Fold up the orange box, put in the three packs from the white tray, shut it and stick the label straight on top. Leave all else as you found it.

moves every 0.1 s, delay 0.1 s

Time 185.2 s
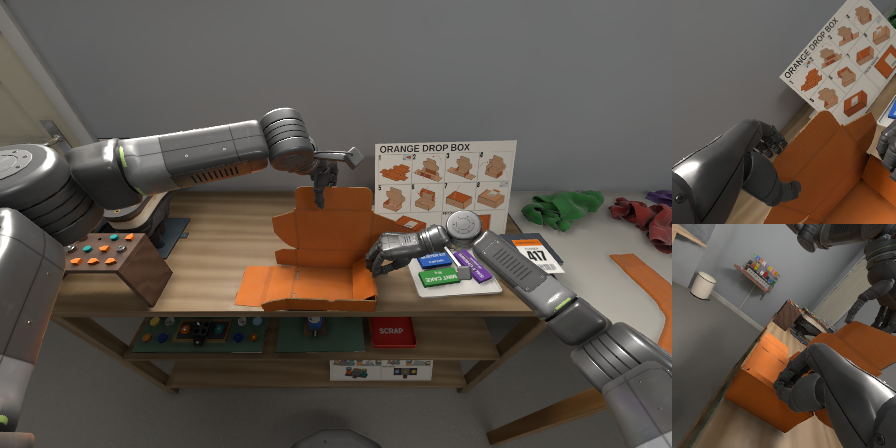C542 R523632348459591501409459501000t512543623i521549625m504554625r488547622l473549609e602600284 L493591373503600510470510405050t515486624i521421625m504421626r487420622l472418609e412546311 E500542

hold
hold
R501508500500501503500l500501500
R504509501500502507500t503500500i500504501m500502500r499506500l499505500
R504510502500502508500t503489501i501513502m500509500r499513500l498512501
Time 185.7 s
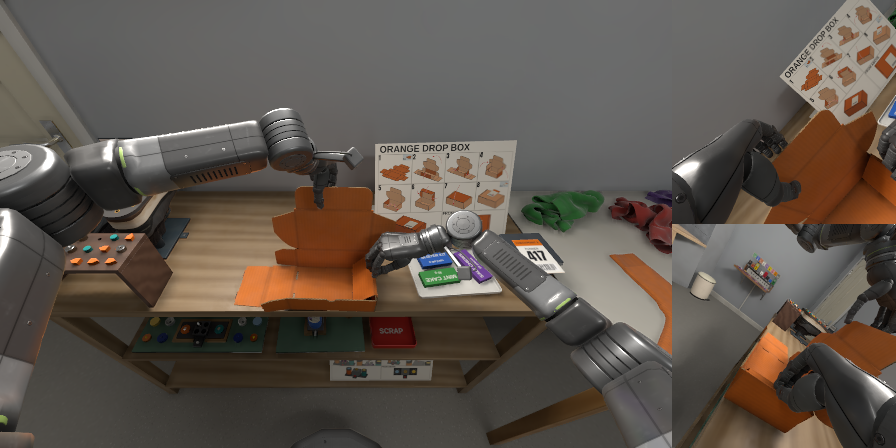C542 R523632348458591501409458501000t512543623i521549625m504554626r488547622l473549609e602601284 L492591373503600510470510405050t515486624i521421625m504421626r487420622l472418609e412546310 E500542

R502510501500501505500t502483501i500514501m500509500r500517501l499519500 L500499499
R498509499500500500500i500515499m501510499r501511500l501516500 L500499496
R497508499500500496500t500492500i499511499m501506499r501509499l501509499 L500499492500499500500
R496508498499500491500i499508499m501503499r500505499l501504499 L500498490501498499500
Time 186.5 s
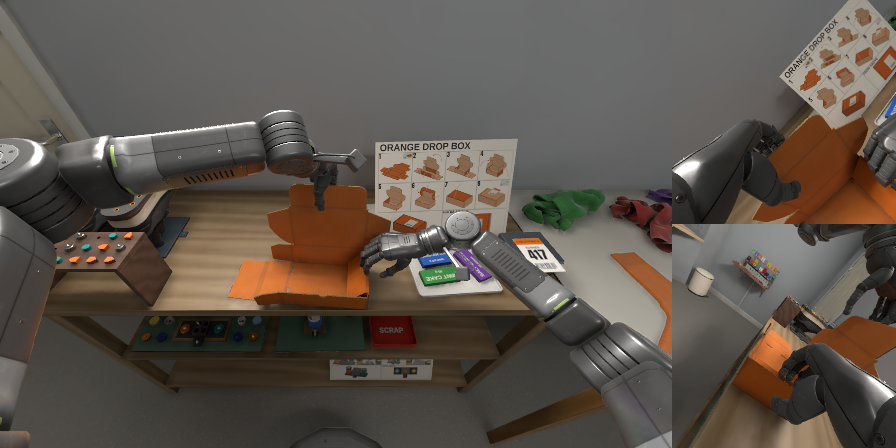C542 R523633349463593502407463502031t515526624i521571623m504574625r488568621l472571609e602600285 L493589369503599510472511404051t515486624i521421625m504421626r487420622l472418609e411544310 E500542

R493529499498500480500m501494499 L499500492
R493536499498500480500i500502503m500494500 L499502492
R495541499498500480500i500504504 L499501493499499500500
R501501503500500501500t500497500i500509506m500501501r500503500l500502500 L499502507500500500500
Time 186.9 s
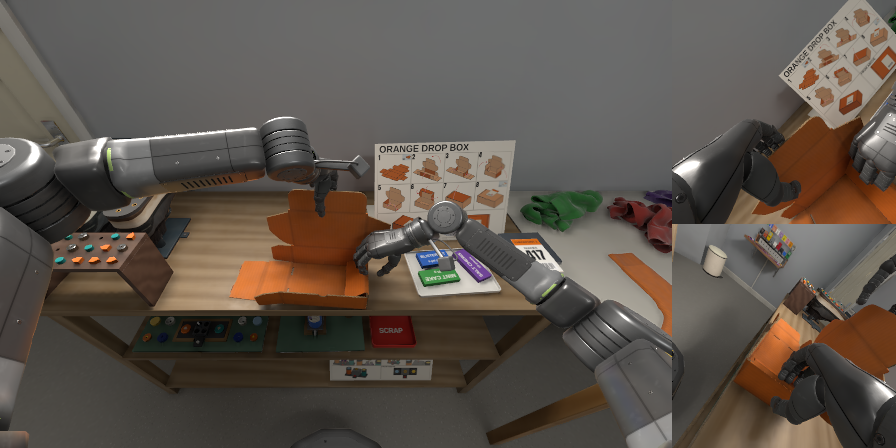C542 R521633351482598502402482502024t515526624i521562620m504567624r488568621l472571609e599595293 L493590366503599511474511404051t515486624i521420625m504421626r487420622l472418609e410544311 E500542

R506501503i500516508m500504500
Rt500498500i500520508m500504500r500502500
R500506499i500515504
Ri500512502 L499498497500500500500
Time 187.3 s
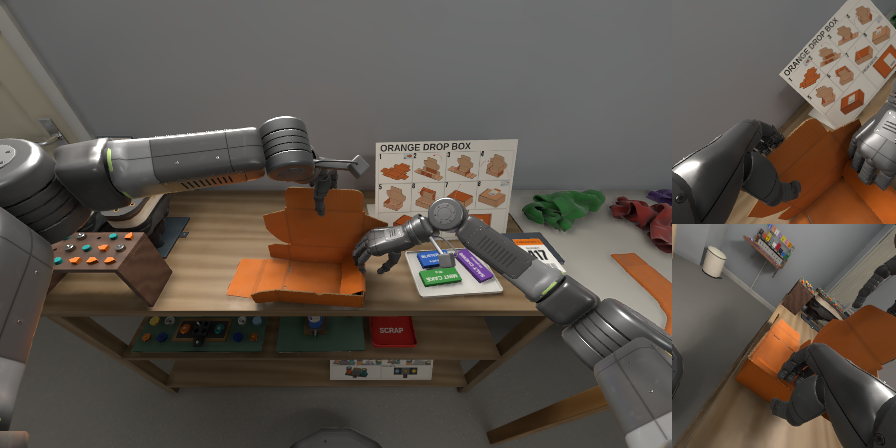C542 R520632350479598501402479502032t515523624i521569625m504572626r487571621l472572609e599595290 L493590366503599511474511404051t515486624i521421625m504421626r487420622l472418609e410544309 E500542

R499506497500500498500
Rm500495499 L499499499
Ri501506500m500493498
Rm500492498
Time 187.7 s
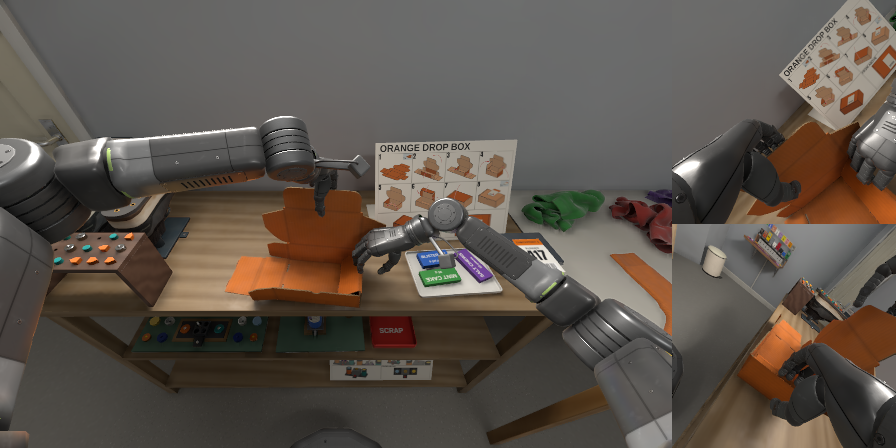C542 R521632350479598502402479502036t515523624i520574627m504575626r487571621l472572609e600595291 L493590366503599511474511404051t515486624i521421625m504421626r487420622l472418609e410544309 E500542

Ri501505500 L499499500500499500500t500495500i500504500m500504500r500504500l500503500
Ri501504500m500491498 L497499502499497500500t500494500i500505500m500505500r500505500l500504500
R500505498m500490498 L495499504499495500500t500494500i500505500m500505500r500506500l500504500
Ri501504500 L494499504498496500500t500496500i500505500m500505500r500506500l500504500
Ri501504501m501490498 L493499504t500496500i500505500m500505500r500506500l500504500
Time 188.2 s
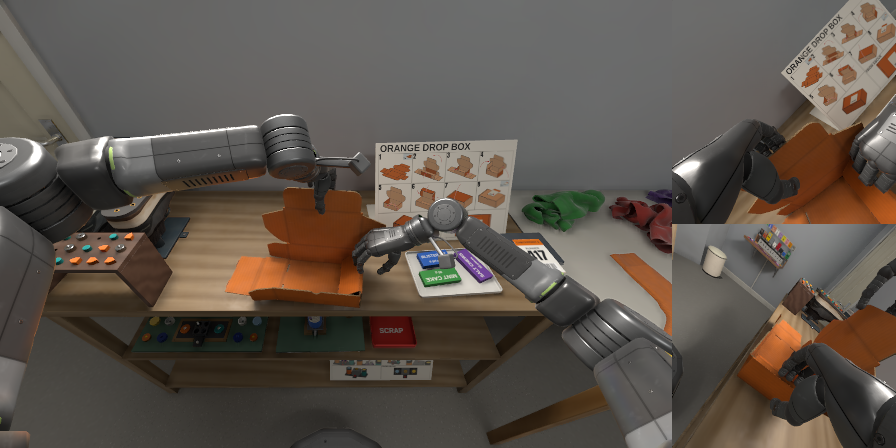C542 R521632350479598502402479502034t515523624i521572626m504573626r487571621l472572609e600595290 L492590367502600510478510403041t515481625i521425625m504426626r487425622l472422609e411544310 E500542

Ri501504501 L492499503499499501500t500496500i500505500m500505500r500506500l500504500
L492499503499498500500t500496500i500506500m500505500r500506500l500504500
L492499503499498500500t500495500i500506500m500505500r500506500l500505500
L492499503499499500500t499495500i500506500m500506500r500506500l500505500
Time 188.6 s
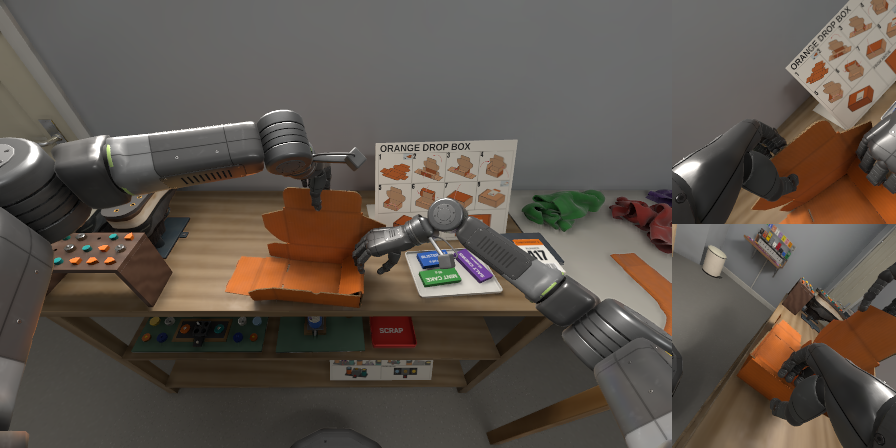C542 R521632350479598502402479502032t515523624i521570625m504571626r487571621l472572609e600595290 L490590368502600508480508402030t516476625i521431626m504432626r487433622l472427609e410544309 E500542

L492499502499499501500t499495500i500506500m500506500r500506500l501505500
L492499503t500495500i500506500m500506500r500506500l501506500
Ri500506501 L492499503499499500500t500495500i500506500m500506500r500506499l500506500
Rm500492497 L493500503499499500500t500495500i500507500m500506500r500506499l500506500
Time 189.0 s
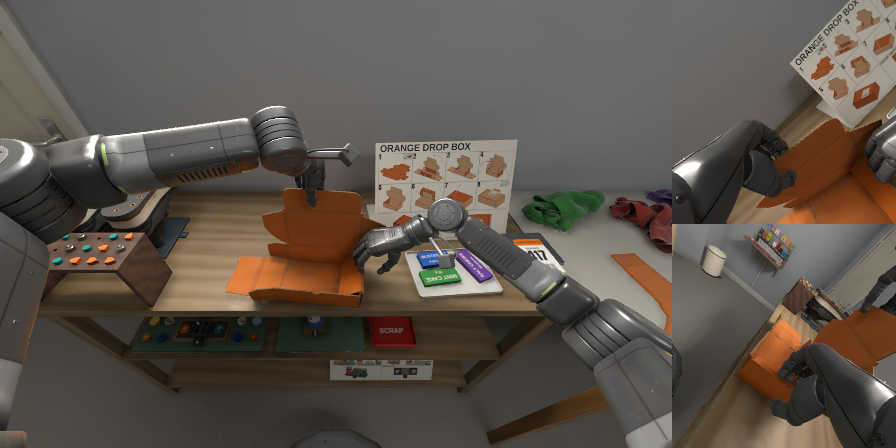C542 R521632350479598502402479502032t515523624i521570625m504571626r487571621l472572609e600595290 L487590370501600506482506402017t515470625i521438626m504439626r487440622l473434610e409544309 E500542

L493500502499499500500t500495500i500507500m500506500r500506500l500506500
L493499503t500495500i500507500m500506500l500506500
L495499503t500494499i500506499m500505499r500503500l500506500
L498499502t500494500l500505500
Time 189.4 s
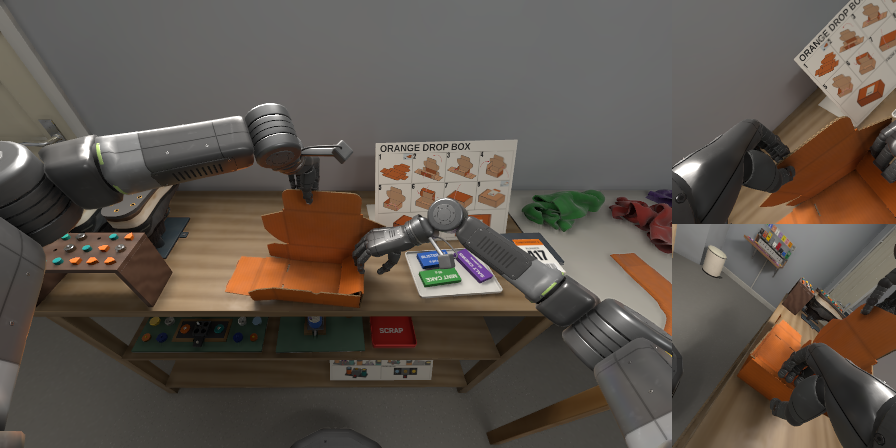C542 R520632350479598502402479502032t515523624i521570625m504570625r487571621l472572609e600595290 L484590371501600505483505402003t515464625i521446626m504447626r487447622l472442610e408544308 E500542

Lt500492497i499507497r500505500l500507500
Ri500507501 Lt502481492i498512495m500505497
Lt503471485i498518492m500508495r501504498
Lt503470485m500508495r501506497
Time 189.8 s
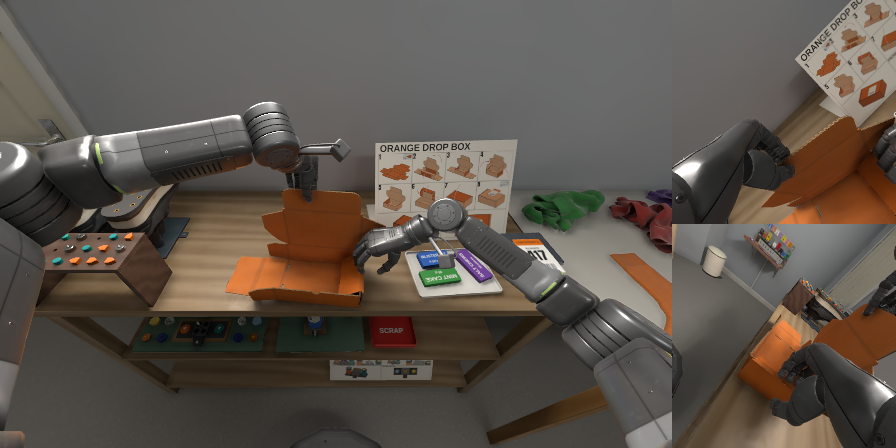C542 R520632350479598502402479502032t515523624i521570625m504571625r487571621l472572609e600595290 L483590372501600505483505402000t515462624i521448626m504449625r487450623l472449610e408544308 E500542

Li499518492m501508496
Ri501507501 Lt503471486r501505498
Lr502506498
hold
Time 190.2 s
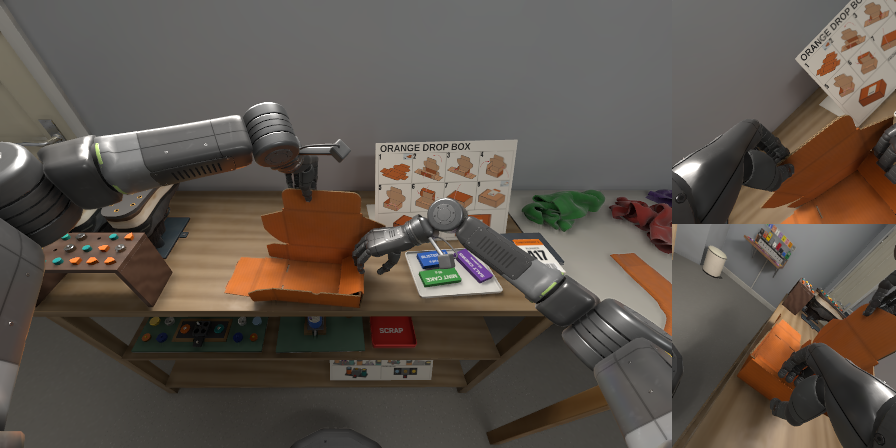C542 R520632350479598502402479502032t515523624i521570625m504571625r487571621l472572609e600595290 L483590372501600505483505402000t515461624i521449626m504449625r487451622l472450610e408544308 E500542

hold
hold
L501499498
L501498498
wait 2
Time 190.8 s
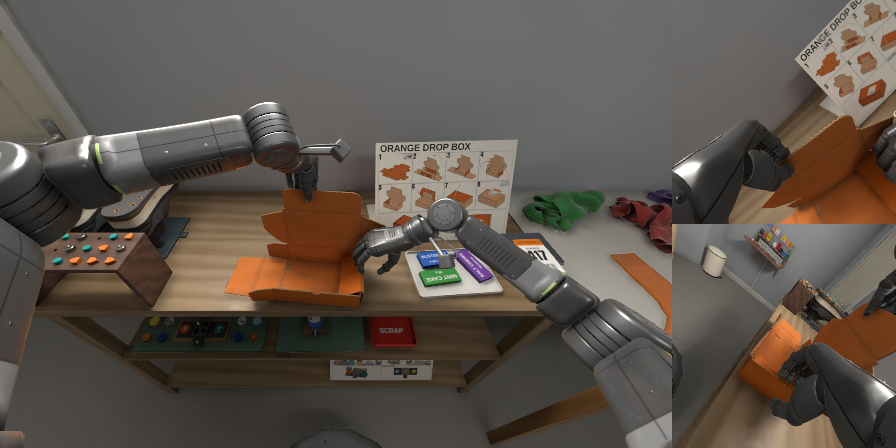C542 R521632350479598502402479502032t515523624i521570625m504570625r487571621l472572609e600595290 L484590371501600505483505402000t516461624i521449626m504449625r487451622l472450610e408544308 E500542

Ri500508501 Lm500507497r501507497
hold
Rt500501500i500506501m501494498r500499500l500499500
R500506498500502501500t500505500i500498501m500498500r500495500l500495500
R500506497499504505500i500497500m500499500 L500499499
R500507496499505508500t500505500i500496500m500501500r500495500l501495500
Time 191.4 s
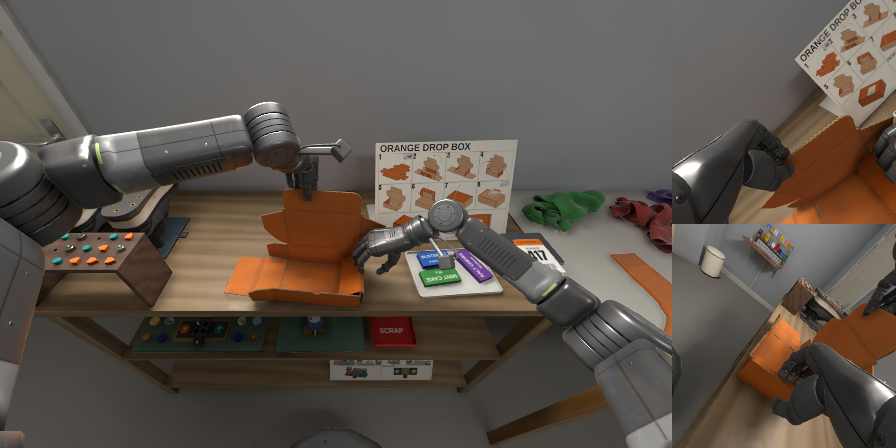C542 R520632350477597502403477504028t515526624i521569625m504570625r487568621l472569609e600595290 L484590372501600505482505402000t516461624i521449626m504450625r487451622l472450610e408544308 E500542

R500507496500505509500t500504500i500495500m500501500r500496500l501496500
R499507496500503512500 Lt502471486i498517492r502507496
R498508497501501516500t500502500i500495500l500499500
R497508498502500519500t501505498i500498499m500498499
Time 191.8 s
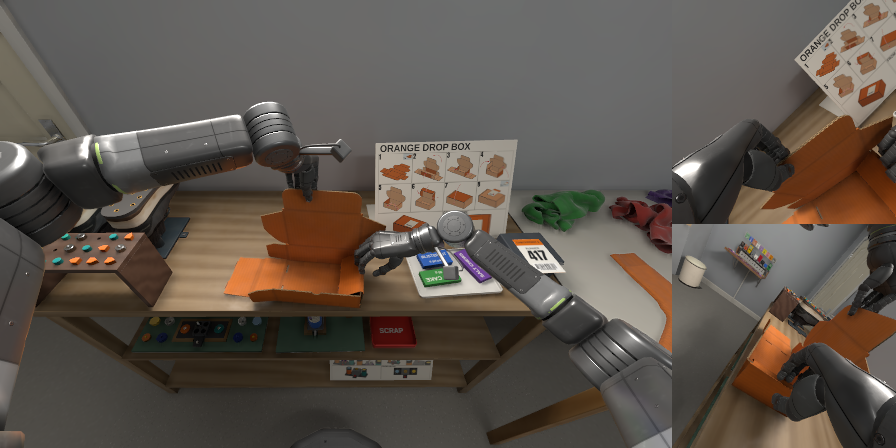C542 R520633350462593504408462509022t515531624i521566625m504571625r488563621l473565609e602600285 L484590371501600505482505402000t515461624i521449626m504450625r487452622l472450610e408544308 E500542

R496507498502500519500t502518494i500491497m500494499
R497506498502500519500t504530486i500485494m500491497
R498505498502500519500t504531484i499483494m500491497e487519488
R499504499502500516500t502517490i499487495e489515491
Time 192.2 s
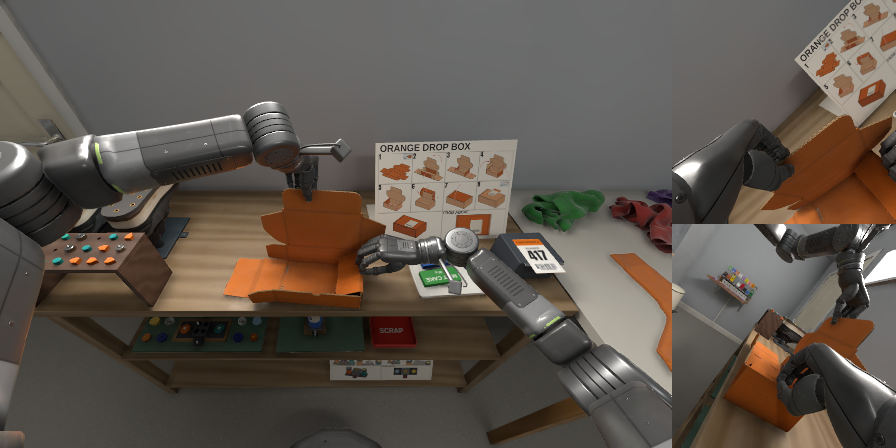C542 R518633350439579506422439508000t517551617i521559623m504563623r488563621l473565609e599608279 L484590371501600505483505402000t515461624i521449626m504450625r487452622l472450610e408544308 E500542

R497502499501500510500t501504498i499491497m501500500
R494500500t501496502i500496499m500502501
R493500499500500500500t499477508i501506503m500506503
R493501499500500494500i501505503m500500503
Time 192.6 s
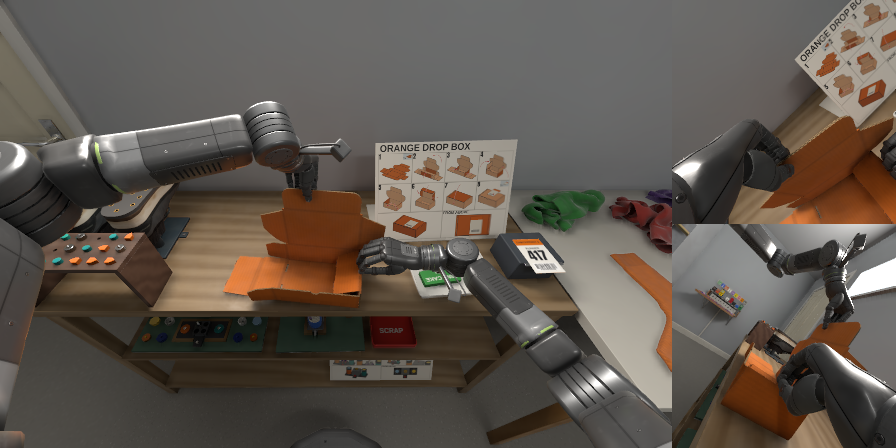C542 R517634350430571507430429507000t516549618i520558623m504563623r488563621l473565609e595612277 L483590372501600505483505402000t515462624i521449626m504450625r487451622l472450610e408544308 E500542

R494502499499500488500
R494503499498500482500i501505502m500497500 Li499515493m501506497r502508496l501502499
R493505499498500480500t500499501
R494506499498500484500i500504501
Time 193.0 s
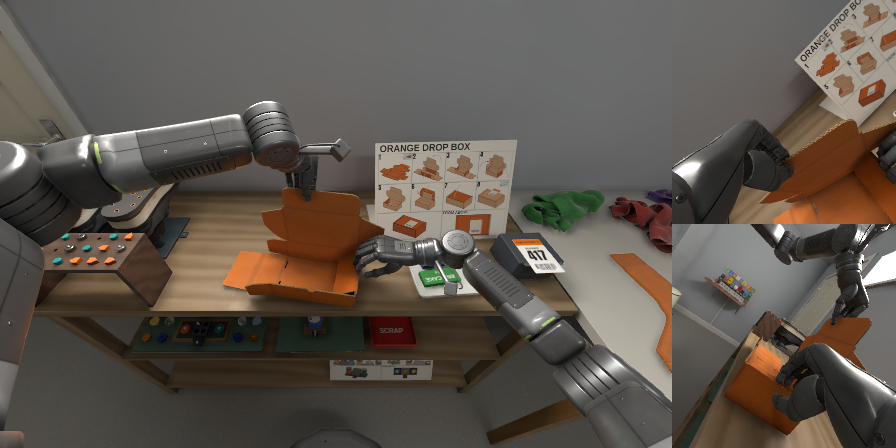C542 R516634350442581506419442508016t515530624i521560625m504564626r488563621l473565609e597609279 L483590372501600505482505402000t514462624i517450625m504450625r487451622l472450610e408544308 E500542

Rt500501500m500498499
Ri500505502
R498508499i500506503
Ri500506502
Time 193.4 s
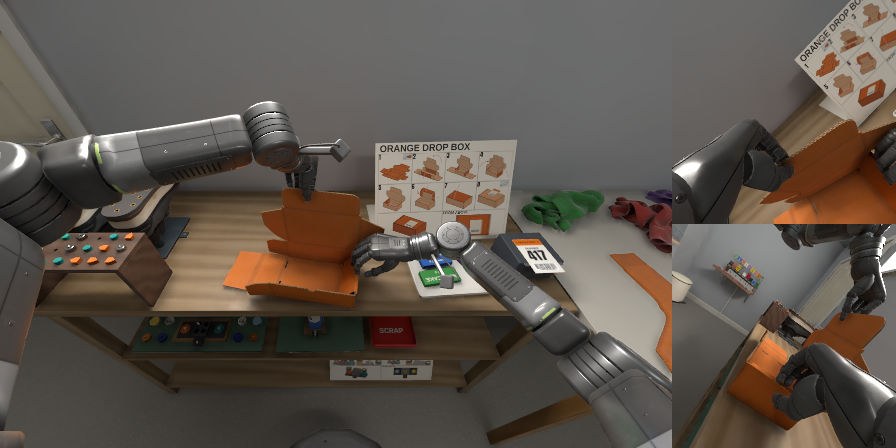C542 R515634350450586505414449509015t515531624i521560624m504563625r488563621l473565609e599605283 L483590372501600505482505402000t514462624i517450625m505450625r487451622l471451609e408544308 E500542

Ri500507502m500498500
hold
R498506498500501502500t500495500i500513502m499503500r500505500l500505500
R500501498501502509500t500494500i500515501m499505499r500506500l500506500
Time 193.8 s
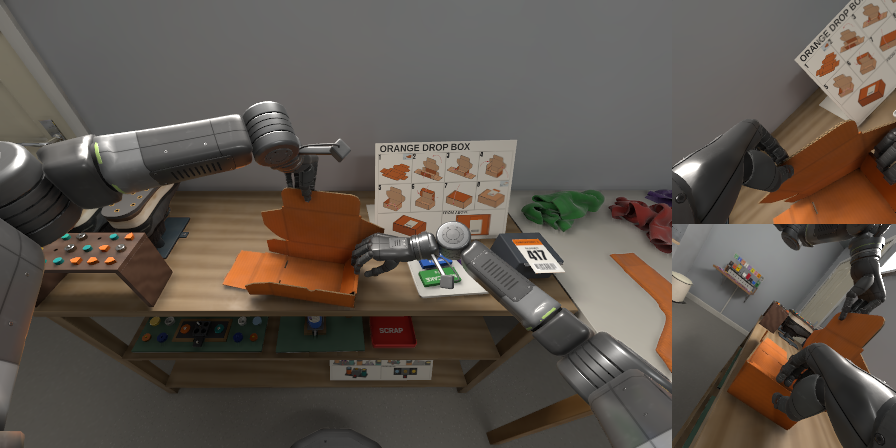C542 R515634350449586505414449508016t515531624i521562625m504563625r488563621l473565609e599605283 L483590372501600505482505402000t514462624i517450625m505450625r487451622l471451609e408544308 E500542

R500498498502502516500i500513500m500506500 Li502515493r502509495l500501499
R500496498502501519500i500500499m500504501 Li502517492r502507496l501501500
R498498498502500517500i500494499e489515490 Li500517493r501506497
R496499499 Lt501471486i497514494m500505497r501505497
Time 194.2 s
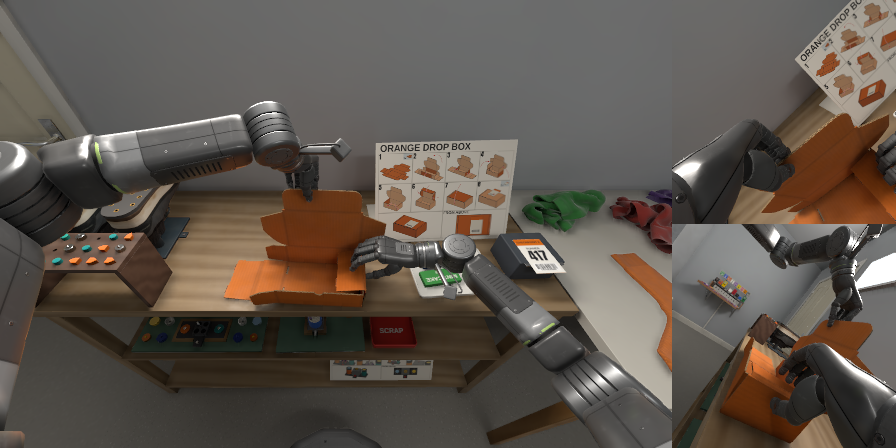C542 R515633349433574508427432509032t515524624i521574626m504569625r487569621l473571609e597611277 L484590371501600505483505402000t516462624i523449626m505450625r488452621l472452609e408544308 E500542

R493500500500500500500i500496500m500499500
R492502500499500490500t500502500
R492503500498500483500
R493505500498500479500t500502500
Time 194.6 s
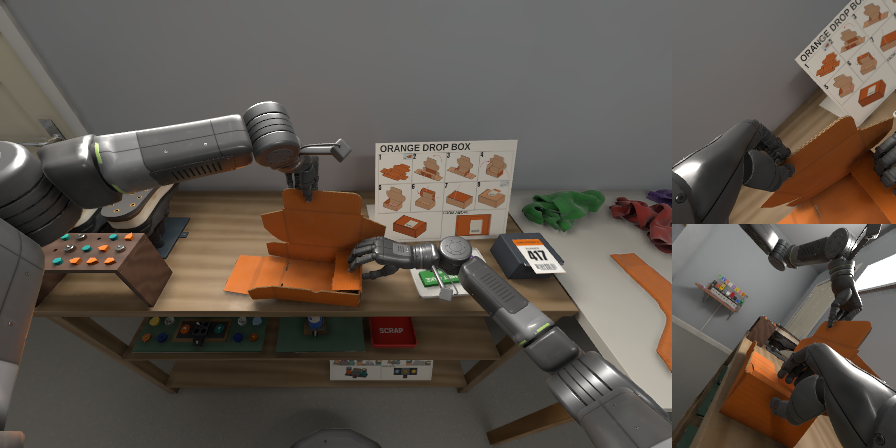C542 R513634350435576508425435509028t515525624i521568626m504568625r487569621l473571609e595612278 L484590371501600505483505402000t516462624i523450626m504450625r487451621l473452609e408544308 E500542

R493506500497500479500
R493508500497500480500
R494507500498500483500
hold
